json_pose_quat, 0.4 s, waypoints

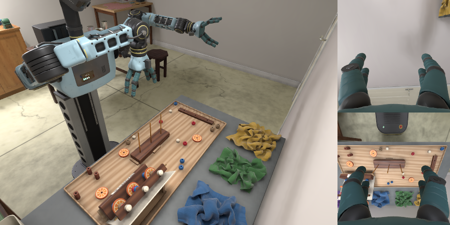R 411 22 310, 0 0 -100, 0 100 0, 112, tips 19 -66 131, 19 66 131, -19 66 131, -19 -66 131. L 478 558 412, 100 8 1, 0 10 -100, 112, tips 19 66 131, 19 -66 131, -19 -66 131, -19 66 131. Base. Camera 910 -486 736, -45 64 -63, 81 59 2
{"right": {"position": [0.411, 0.022, 0.310], "rotation": [0.001, 0.000, -1.000, 0.001], "gripper": 0.112, "thumb": [0.019, -0.066, 0.131], "index": [0.019, 0.066, 0.131], "middle": [-0.019, 0.066, 0.131], "ring": [-0.019, -0.066, 0.131]}, "left": {"position": [0.478, 0.558, 0.412], "rotation": [0.544, -0.493, 0.502, -0.457], "gripper": 0.112, "thumb": [0.019, 0.066, 0.131], "index": [0.019, -0.066, 0.131], "middle": [-0.019, -0.066, 0.131], "ring": [-0.019, 0.066, 0.131]}, "base": [0.000, 0.000, 0.000]}

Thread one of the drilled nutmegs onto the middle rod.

{"right": {"rotation": [0.000, 0.000, -1.000, 0.001]}, "left": {"position": [0.425, 0.443, 0.184], "rotation": [0.084, -0.865, 0.246, -0.429]}}
